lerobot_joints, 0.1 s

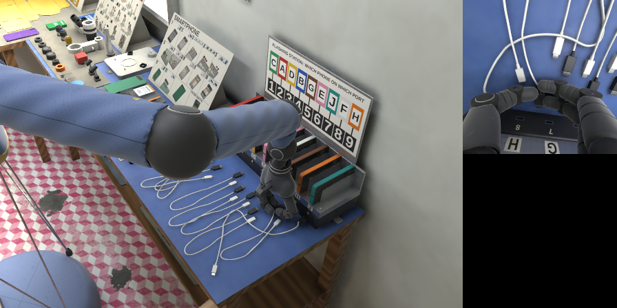R joints 95 62 -121 89 -62 3 22, 745 -586 6, 4 2 -100, -10 100 1, 3, tips 0 -15 159, 15 5 159, -15 16 160. Torso joints 708. Base. Camera 107 -1206 1001, 45 60 -66, 81 -59 1
{"j1.pos": 95.4, "j2.pos": 61.8, "j3.pos": -120.6, "j4.pos": 88.8, "j5.pos": -61.8, "j6.pos": 2.5, "j7.pos": 21.7, "grip.pos": 2, "thumb_x.pos": 0.0, "thumb_y.pos": -14.5, "thumb_z.pos": 159.1, "index_x.pos": 15.2, "index_y.pos": 5.4, "index_z.pos": 159.2, "middle_x.pos": -15.2, "middle_y.pos": 16.2, "middle_z.pos": 160.2, "t1.pos": 708.3, "forward.pos": 0.0, "left.pos": 0.0, "turn_left.pos": 0.0}

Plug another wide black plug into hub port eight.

{"j1.pos": 95.1, "j2.pos": 61.6, "j3.pos": -120.6, "j4.pos": 88.5, "j5.pos": -61.7, "j6.pos": 2.6, "j7.pos": 21.6, "grip.pos": 0, "thumb_x.pos": 0.0, "thumb_y.pos": -15.0, "thumb_z.pos": 157.1, "index_x.pos": 15.2, "index_y.pos": 12.4, "index_z.pos": 158.7, "middle_x.pos": -15.2, "middle_y.pos": 14.2, "middle_z.pos": 158.7, "t1.pos": 708.1, "forward.pos": 0.0, "left.pos": 0.0, "turn_left.pos": 0.0}
